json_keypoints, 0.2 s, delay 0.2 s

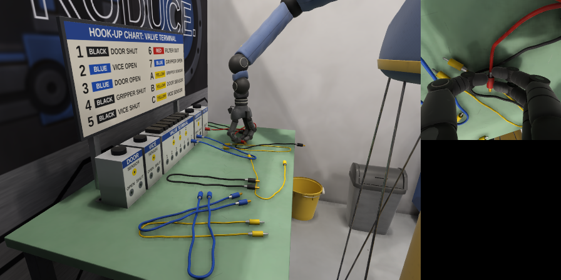R 486 -567 865, -4 4 -100, -84 -55 1, 7, tips 0 -17 158, 15 10 160, -15 15 159. Base. Camera 673 596 1287, -3 -94 -33, -100 3 0
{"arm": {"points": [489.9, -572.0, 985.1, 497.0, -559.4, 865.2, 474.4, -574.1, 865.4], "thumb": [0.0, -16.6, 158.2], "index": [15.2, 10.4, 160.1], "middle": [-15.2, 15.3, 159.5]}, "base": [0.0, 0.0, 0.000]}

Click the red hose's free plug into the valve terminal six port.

{"arm": {"points": [490.2, -572.0, 1034.2, 494.2, -561.3, 914.3, 477.4, -572.2, 914.5], "thumb": [0.0, -12.0, 156.3], "index": [15.2, 6.0, 158.2], "middle": [-15.2, 11.6, 158.6]}}
